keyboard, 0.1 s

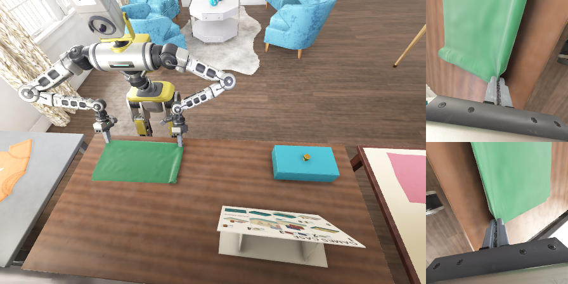R -663 868 641, -4 87 -49, -8 -50 -86, 3. L -231 870 599, -4 87 -50, 8 50 86, 4. Base. Camera 1674, -5 82 57, 100 6 0

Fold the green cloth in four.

R> w1 i1 z3 L> w1 i1 x4
